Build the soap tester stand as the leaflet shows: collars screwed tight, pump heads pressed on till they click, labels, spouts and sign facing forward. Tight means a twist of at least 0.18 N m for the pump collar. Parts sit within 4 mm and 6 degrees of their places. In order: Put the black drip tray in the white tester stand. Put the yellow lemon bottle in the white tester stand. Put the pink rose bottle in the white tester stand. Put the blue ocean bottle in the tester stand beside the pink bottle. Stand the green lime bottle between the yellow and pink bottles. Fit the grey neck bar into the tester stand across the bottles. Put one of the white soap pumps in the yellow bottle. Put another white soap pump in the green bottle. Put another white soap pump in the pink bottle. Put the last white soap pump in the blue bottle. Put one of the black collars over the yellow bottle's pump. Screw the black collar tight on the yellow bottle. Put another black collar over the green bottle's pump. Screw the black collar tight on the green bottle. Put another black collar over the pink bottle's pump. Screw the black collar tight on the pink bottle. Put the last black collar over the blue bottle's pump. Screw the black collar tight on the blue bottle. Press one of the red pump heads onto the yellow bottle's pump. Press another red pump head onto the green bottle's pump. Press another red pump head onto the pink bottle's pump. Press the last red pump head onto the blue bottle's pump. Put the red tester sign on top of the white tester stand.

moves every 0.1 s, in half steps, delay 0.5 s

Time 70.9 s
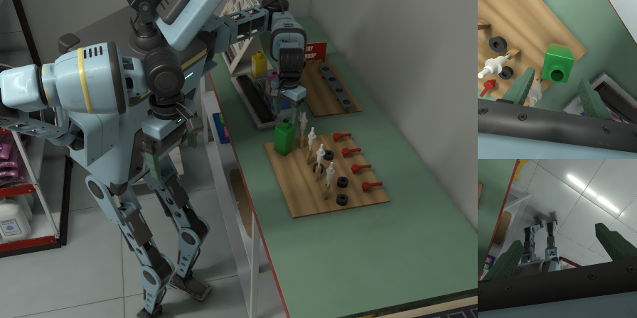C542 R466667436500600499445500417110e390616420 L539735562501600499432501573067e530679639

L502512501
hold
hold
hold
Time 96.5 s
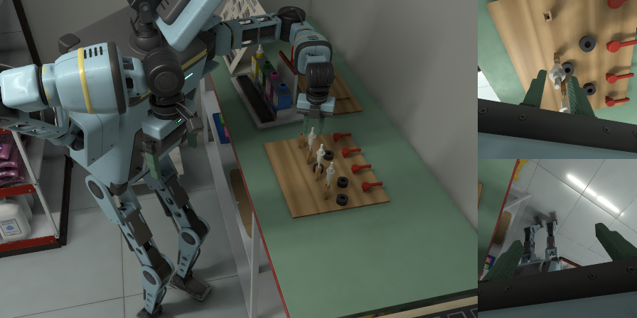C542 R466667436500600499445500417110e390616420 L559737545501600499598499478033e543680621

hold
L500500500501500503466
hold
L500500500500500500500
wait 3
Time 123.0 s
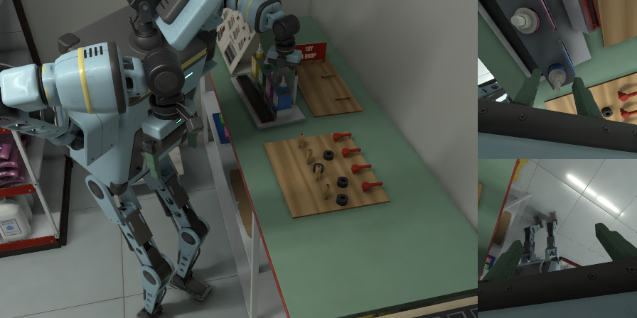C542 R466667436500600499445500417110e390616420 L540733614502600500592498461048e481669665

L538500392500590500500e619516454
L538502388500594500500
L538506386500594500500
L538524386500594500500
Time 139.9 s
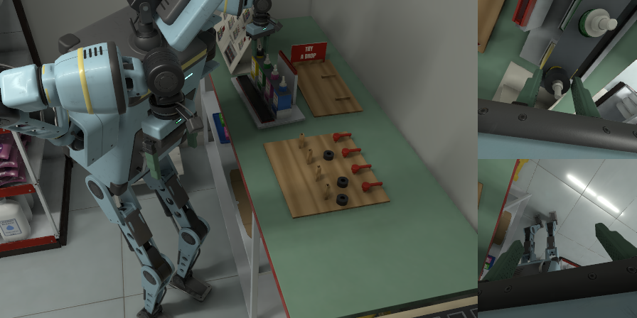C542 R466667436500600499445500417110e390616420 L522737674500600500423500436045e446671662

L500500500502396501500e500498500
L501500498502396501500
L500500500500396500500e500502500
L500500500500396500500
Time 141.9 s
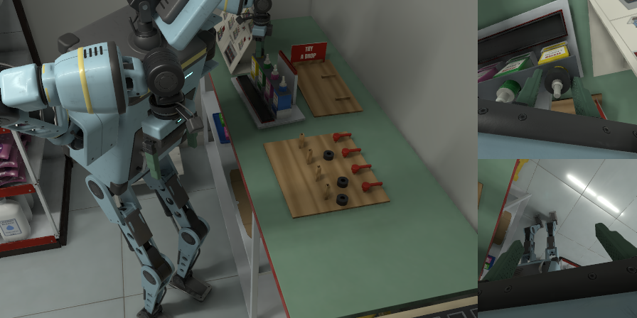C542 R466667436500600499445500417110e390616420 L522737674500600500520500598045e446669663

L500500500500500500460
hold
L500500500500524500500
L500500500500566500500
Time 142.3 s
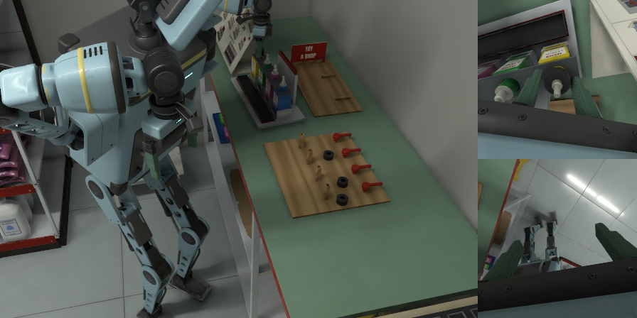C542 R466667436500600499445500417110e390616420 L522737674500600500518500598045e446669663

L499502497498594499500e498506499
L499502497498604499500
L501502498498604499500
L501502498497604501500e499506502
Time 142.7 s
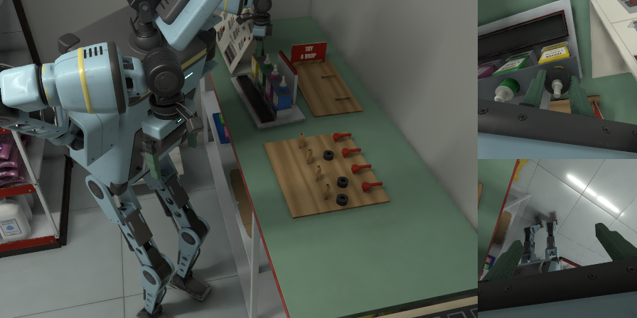C542 R466667436500600499445500417110e390616420 L522737674500600500521500598034e446669663

L501502498497604501500
L499502497498604499500e498508499
L498502499498604499500
L500502500496604500500
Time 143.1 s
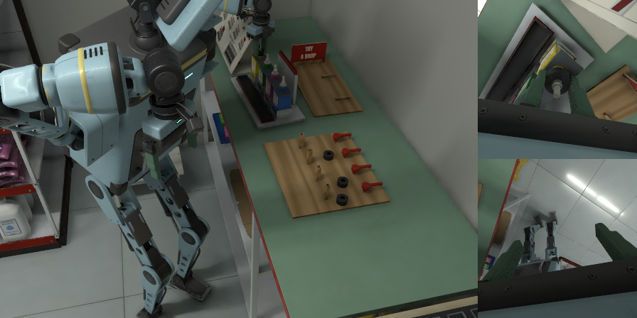C542 R466667436500600499445500417110e391616420 L522737674500600501579500561034e446670662

L500502500497606501500e502506501
L501502498497606501500
L501502498497604501500
L501502498498604499500e500506500
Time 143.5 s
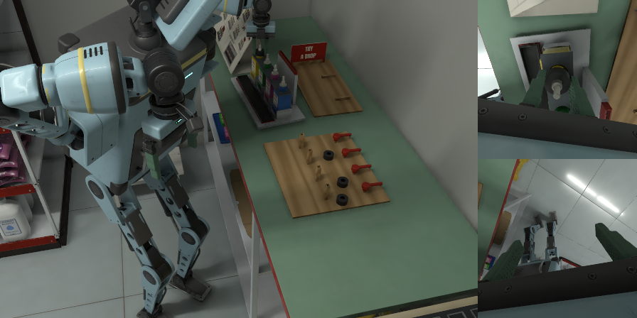C542 R466668436500600499445500417110e390616420 L522737674500600501599500487034e446670662

L499502497498604499500
L501502498497606501500e499506502
L501502498497606501500
L501502498497604501500
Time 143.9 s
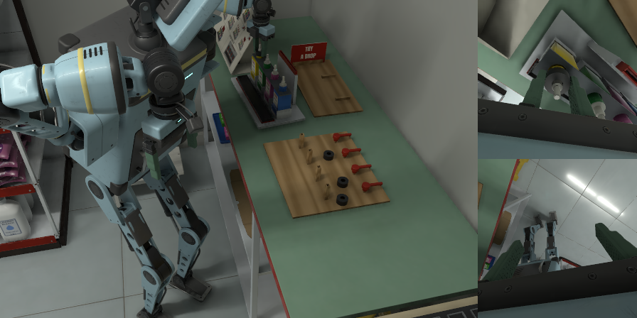C542 R466667436500600499445500417110e390616420 L522737674500600500560500420034e446671662

L499502497498604499500e498506499
L499502497497604501500
L499502497497582501500
L499502497497540501500
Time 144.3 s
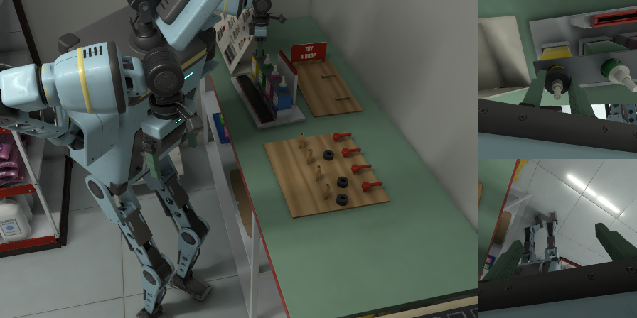C542 R466667436500600499445500417110e390616420 L522737674500600501484501401034e445671662

hold
hold
L499502497497498501511
hold
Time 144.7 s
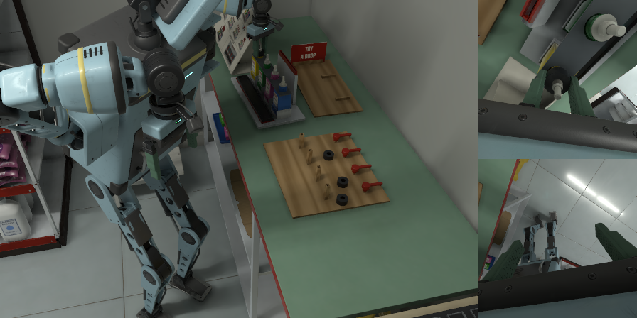C542 R466667436500600499445500417110e390616420 L522737674500600501420501440034e445672662

hold
hold
L500500500500492500500
L500498500500456500500e500506500
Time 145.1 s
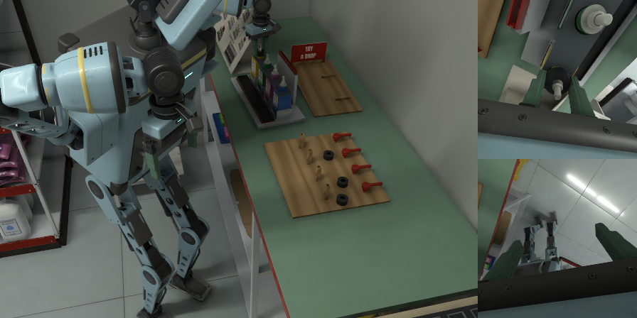C542 R466667436500600499445500417110e390616420 L522737674501600501414501448034e445671662

L499498502500418500500
L499500502502400501500e502500501
L500500500501396503500
L501500498500394500500e500500500
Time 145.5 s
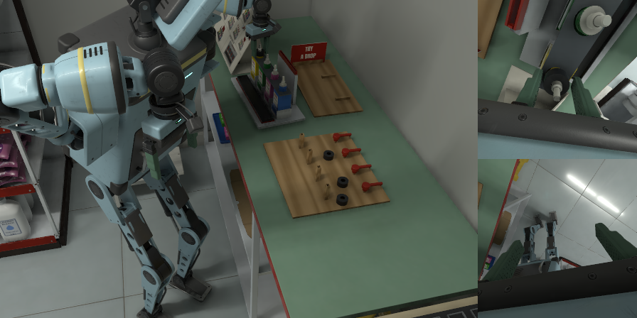C542 R466667436500600499445500417110e390616420 L522737674500600500415500447045e445671662

L500500500500394500500
L500500500502396501500e500500500
L500500500502396501500
L500500500500396500500e500500500
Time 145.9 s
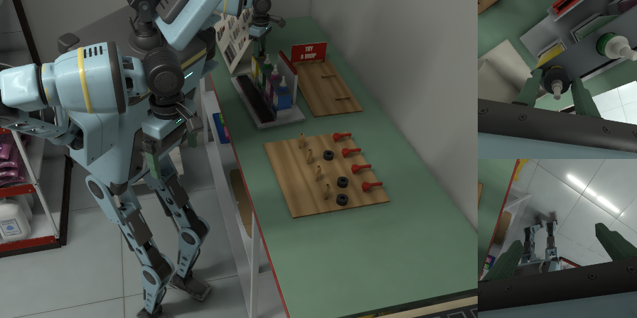C542 R466667436500600499445500417110e390616420 L522737674500600500461500408045e445672662

L500500500500396500500
L500500500502396501500e500500500
L500500500502396501500
L500500500500396500500
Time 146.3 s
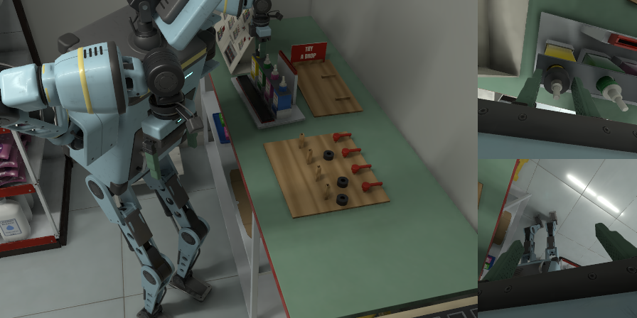C542 R466667436500600499445500417110e390616420 L522737674500600500539500408045e446671663

L500500500500396500500e500500500
L500500500502394501500
L500500500502396501500e500500500
L500500500500396500500
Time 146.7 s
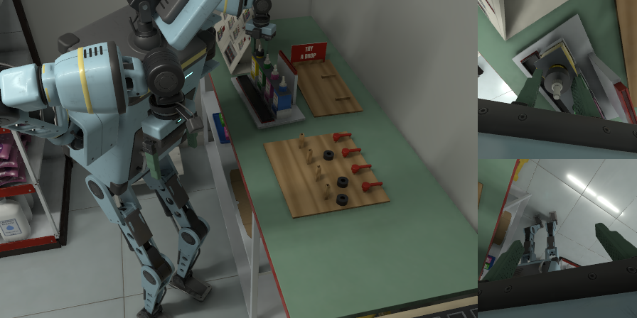C542 R466667436500600499445500417110e390616420 L522737674500600501593500463045e446671663

L500500500500396500500e498500499
L499500502502394501500
L500500500502402501500e500498500
L500500500500440500500
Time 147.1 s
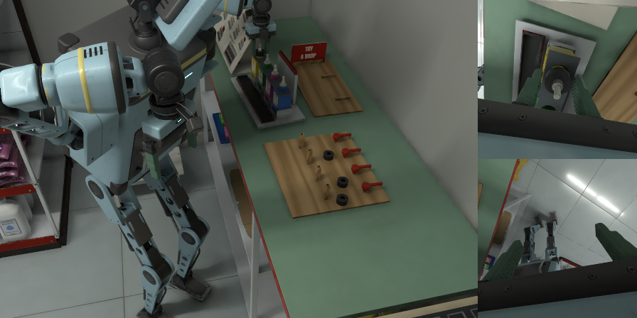C542 R466667436500600499445500417110e390616420 L522737674499600500591500541045e446670663

L500500500500480500500
hold
hold
L500500500500500500460
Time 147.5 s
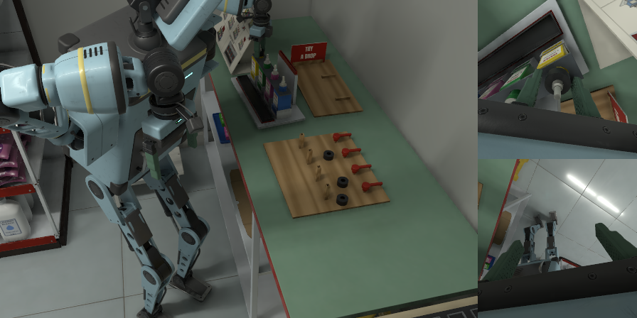C542 R466667436500600499445500417110e390616420 L522737674500600500535500594045e446670663

L500500500500500500460
L500500500500500500460
L500500500500500500490
L500500500500508500490
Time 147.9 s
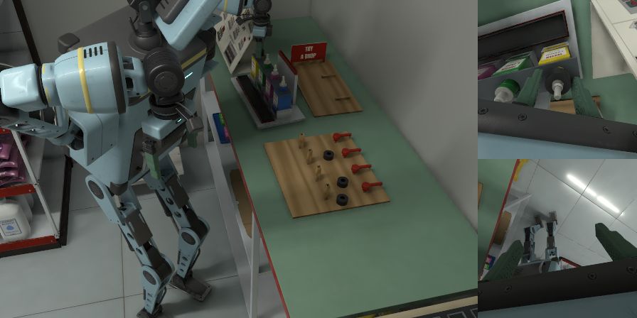C542 R466667436500600499445500417110e390616420 L522737674500600500518500598045e446670663

L500500500500544500490
L500500500500584500500e498504499
L500500500498602499500
L501500498498604499500
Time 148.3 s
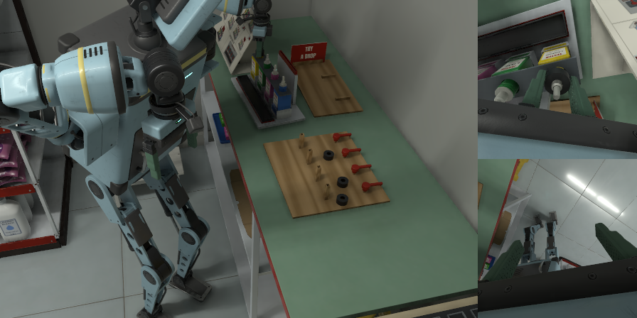C542 R466667436500600499445500417110e390616420 L522737674500600500518500598035e446670663

L501500498498604499500e500506500
L501500498498604499500
L500502500498604499500
L500502500498606499500e502504501
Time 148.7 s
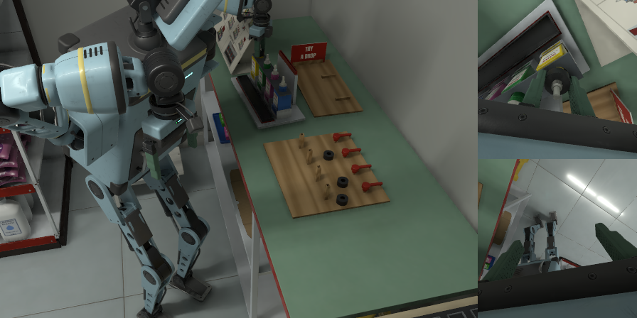C542 R466668436500600499445500417110e390616420 L522737674499600500558500582035e446670663

L501500498498604499500
L501500498498604499500e500506500
L501502498498606499500
L501502498498604499500
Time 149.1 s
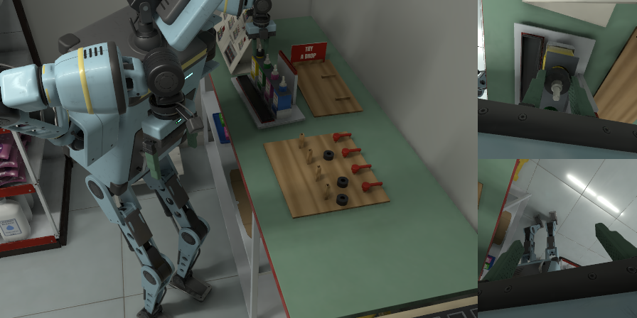C542 R466667436500600499445500417110e390616420 L522737674500600501599500517035e446670662

L501502498498604499500e502506501
L501500498498604499500
L501500498496604498500e500506500
L501500498496606500500
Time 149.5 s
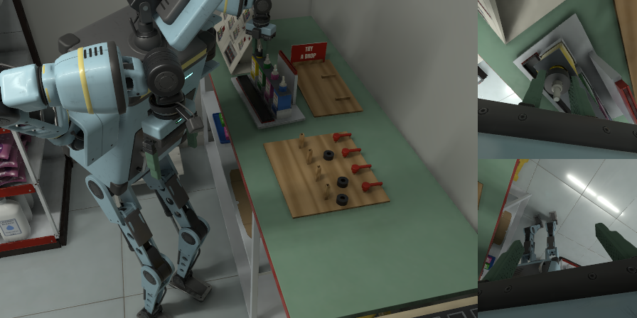C542 R466667436500600499445500417110e390616420 L522737674500600501581501441035e446671662

L501500498498606499500e500506500
L501500498498604499500
L501500498497604501500e497506501
L501502498497598501500
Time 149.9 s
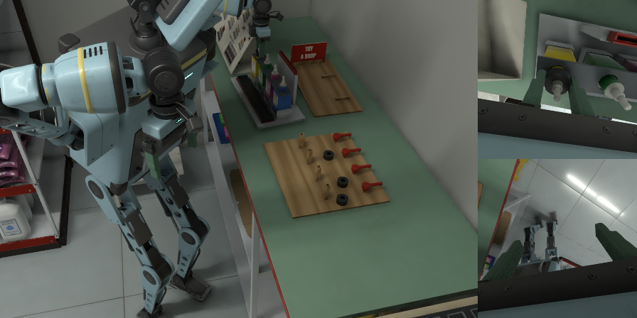C542 R466667436500600499445500417110e390616420 L522737674500600501515501401035e446671662

L499500497498560499500
L499500497498522499500
hold
hold
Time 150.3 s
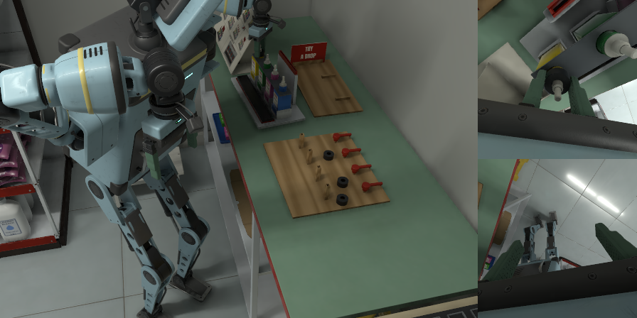C542 R466667436500600499445500417110e390616420 L522737674500600501439501420035e446672662

L500500500499498502510
hold
hold
hold
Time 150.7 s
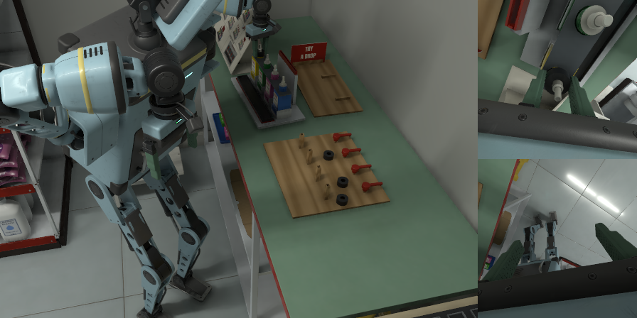C542 R466667436500600499445500417110e390616420 L522738674501600500414501448035e445672662

L500500500500494500500
L500500500500456500500
L500500500500416500500e498502499
L500500500502400501500
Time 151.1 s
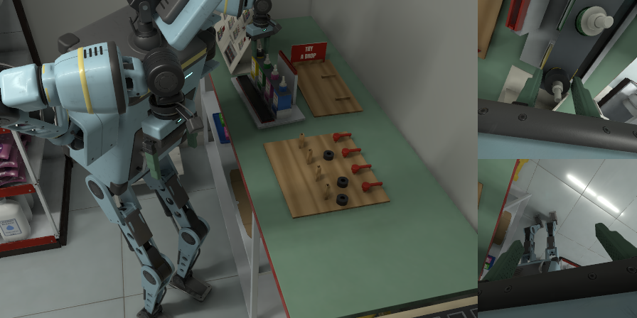C542 R466667436500600499445500417110e390616420 L522738674500600500415500448045e446672663

L499500502502396501500e498502499
L500500500500396500500
L500500500500396500500
L500500500502396501500e500500500
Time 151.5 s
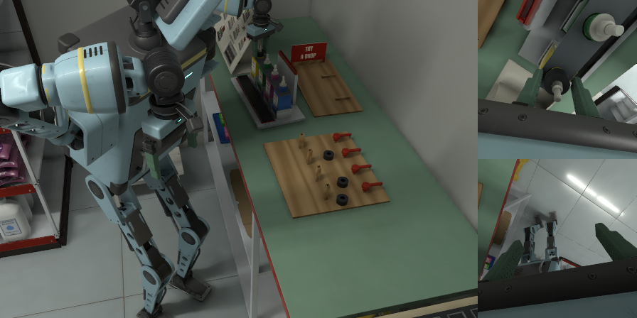C542 R466667436500600499445500417110e390616420 L522738674500600500429500429045e446671663

L500500500502394501500
L500500500500394500500
L500500500500396500500e500500500
L500500500502396501500
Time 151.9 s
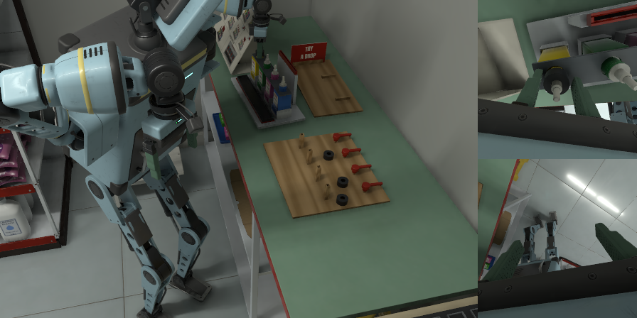C542 R466667436500600499445500417110e390616420 L522738674500600500500500400045e446672662

L500500500502396501500e500502500
L500500500500396500500
L500500500500396500500e498500499
L500500500502396501500
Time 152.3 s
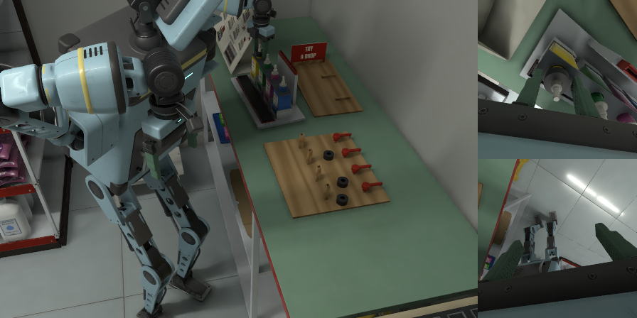C542 R466667436500600499445500417110e390616420 L522738674500600500572500430045e446671662

L500500500502396501500e500498500
L500500500502396501500
L500500500500394500500e500500500
L500500500500396500500
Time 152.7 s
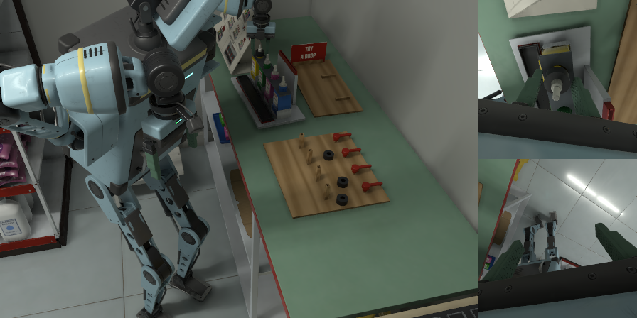C542 R466667436500600499445500417110e390616420 L522738674500600500600500502045e446671662

L500500500502402501500e500500500
L500500500502440501500
L500500500500480500500
hold
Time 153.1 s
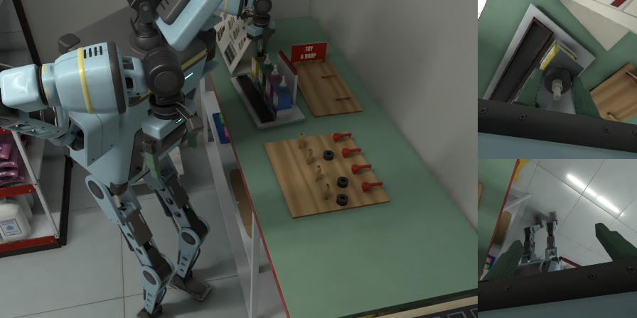C542 R466667436500600499445500417110e390616420 L522738674499600500569500573045e446670663

hold
L500500500500500500460
L500500500500500500460
L500500500500500500460
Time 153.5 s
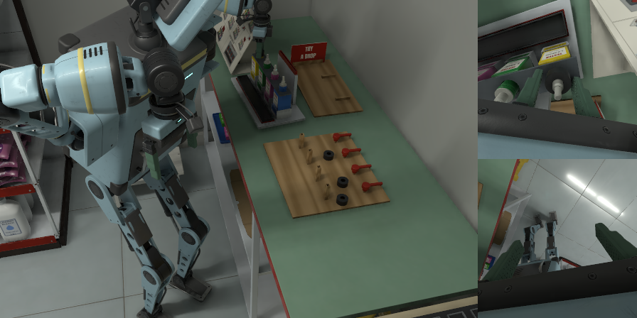C542 R466667436500600499445500417110e390616420 L522738674500600500519500598045e446670663

L500500500500500500490
L500500500500524500490
L500500500500568500490
L501500498500596500500e497504501
L501500498498604499500
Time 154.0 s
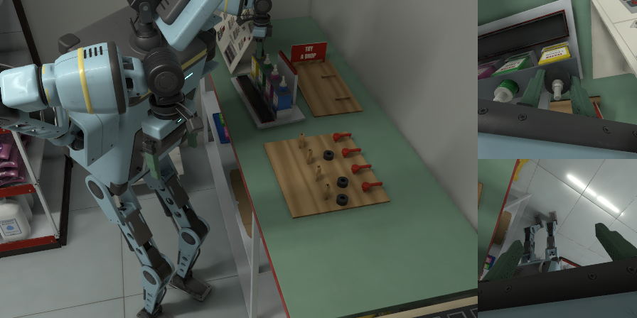C542 R466667436500600499445500417110e390616420 L522738674500600500518500598035e446670663

L499502497498606499500
L499502497498606499500e496506498
L499500497498606499500
L500500500498606499500
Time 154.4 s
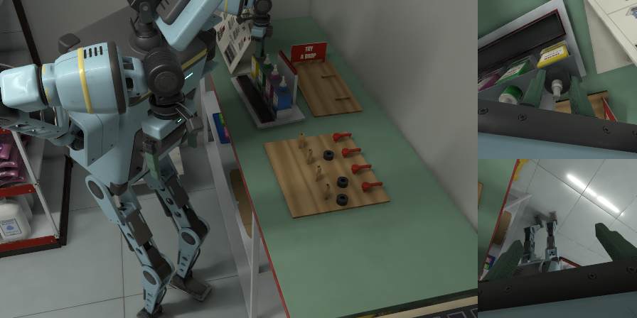C542 R466667436500600499445500417110e390616420 L522738674499600500541500591035e446670663

L500502500497606501500e500506500
L500502500497606501500
L498500499498606499500
L498500499498606499500e496504500
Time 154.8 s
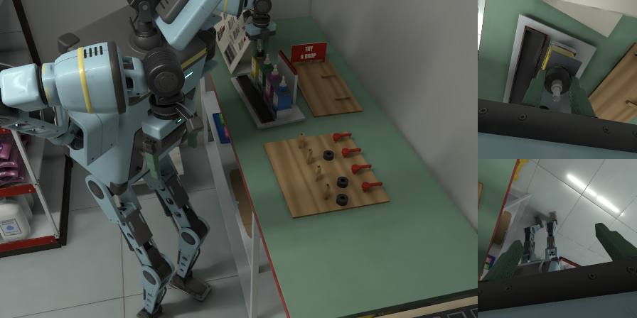C542 R466667436500600499445500417110e390616420 L522738674500600501594500535035e446670663

L499500497498598499500
L501500498497584501500
L501500498497576501500e502504501
L500500500498574499500
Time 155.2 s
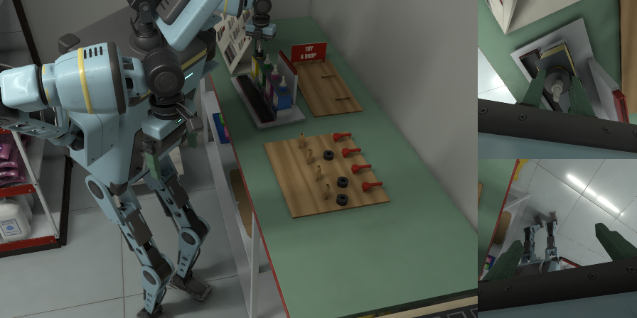C542 R466667436500600499445500417110e390616420 L522738674500600501590501456035e446671662

L500500500498574499500
L501500498498572499500e500504500
L501500498498572499500
L501500498498574499500
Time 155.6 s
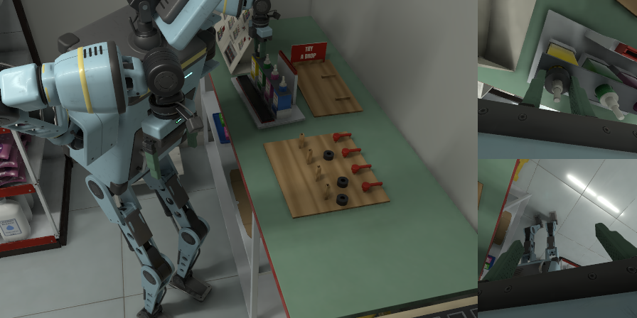C542 R466667436500600499445500417110e390616420 L521738674500600501538501407035e445671662

L501500498497576501500e500504500
L501500498497576501500
L502500496498562499500
hold
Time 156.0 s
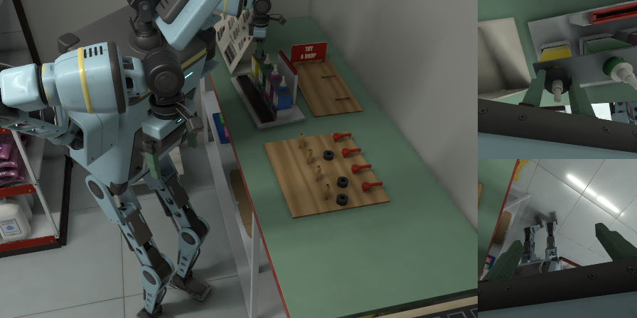C542 R466667436500600499445500417110e390616420 L521738674500600501483501401035e445671662

L496500498497508501500
hold
hold
L499500497499502502510
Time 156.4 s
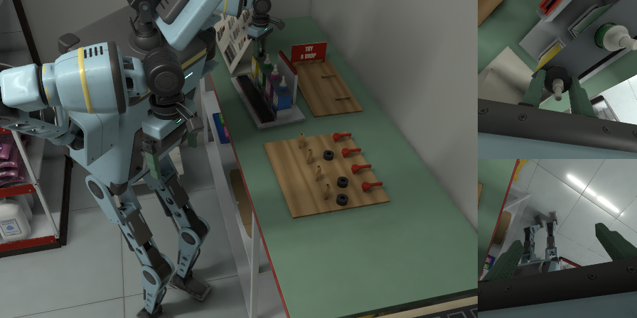C542 R466667436500600499445500417110e390616420 L522738675500600501434501424036e445672662

hold
hold
hold
L499500502500476500500
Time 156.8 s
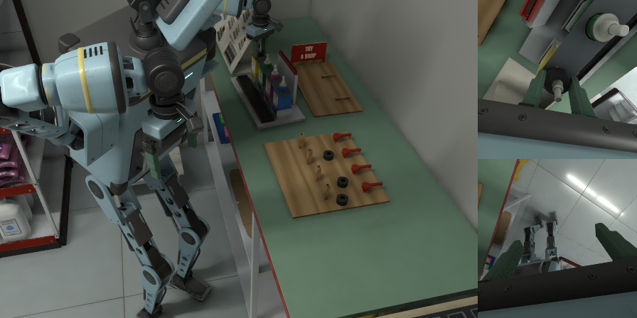C542 R466667436500600499445500417110e390616420 L522738675501600500425501434035e445672662

L500500500500436500500e500504500
L500500500500410500500
L500500500502402501500e500500500
L500500500502400501500
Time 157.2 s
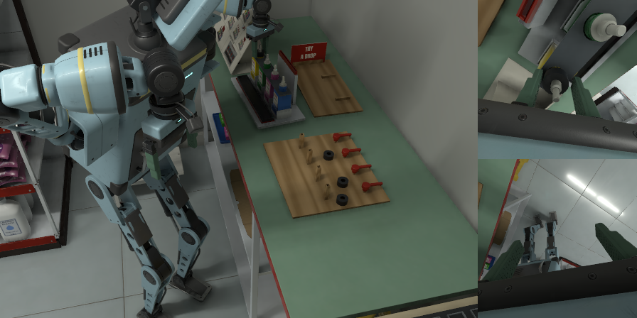C542 R466667436500600499445500417110e390616420 L521738674500600500424500434045e445672662

L501500498500400500500e502500501
L500500500500400500500
L500500500502400501500e502500501
L500500500502400501500
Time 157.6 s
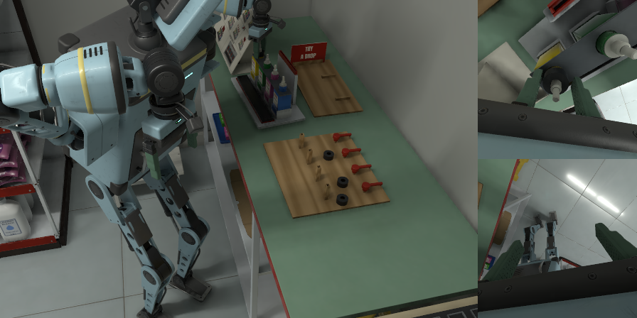C542 R466667436500600499445500417110e390616420 L522738674500600500457500410045e445672662

L502500501500400500500e500500500
L500500500500422500500
L500500500500464500500
L500500500500492500500
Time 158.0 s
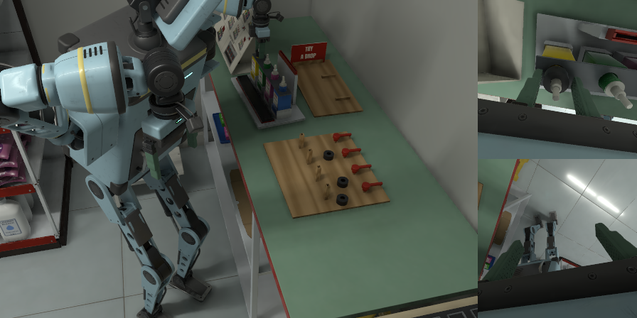C542 R466667436500600499445500417110e390616420 L522738674500600500531500405045e445671662

hold
hold
L500500500500500500460
L500500500500500500460
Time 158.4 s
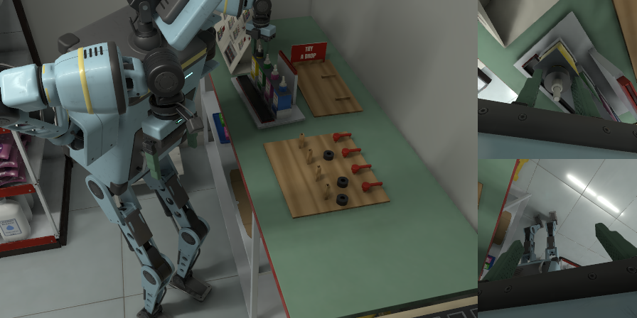C542 R466667436500600499445500417110e390616420 L522738674500600500585500447045e446671663

L500500500500500500463
hold
L500500500500514500500
L500500500500540500500
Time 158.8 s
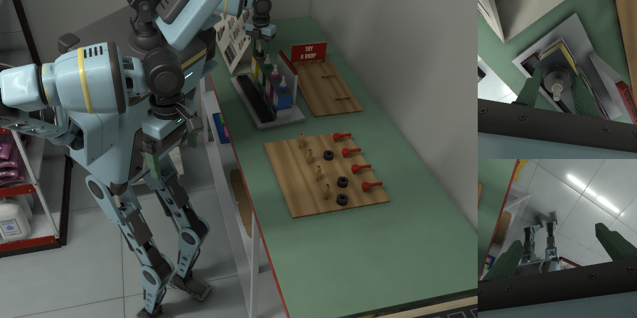C542 R466667436500600499445500417110e390616420 L522738674500600500587500450044e446671663

L500500500500558500500e498506499
L498500499500564500500
L498500499500564500500
L500500500500564500500
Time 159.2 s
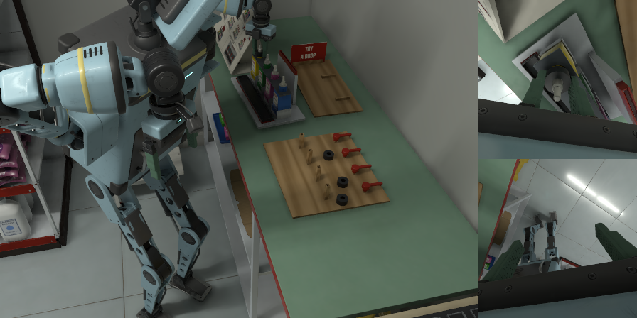C542 R466667436500600499445500417110e390616420 L522738674500600500586500450034e446671663

L502500501500564500500e502504501
L504500502500564500500
L502500501498550499500
L500500500500526500500
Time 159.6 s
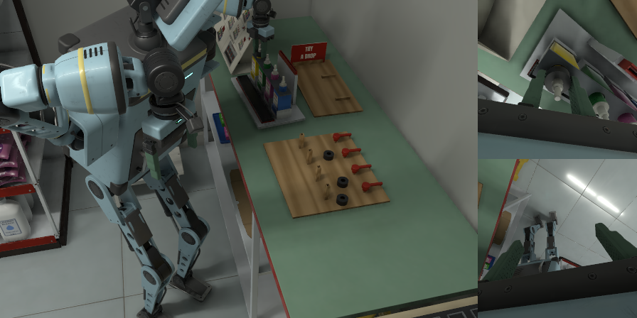C542 R466667436500600499445500417110e390616420 L521738674500600500560500420035e445672662

hold
hold
L501500498500502500514
hold
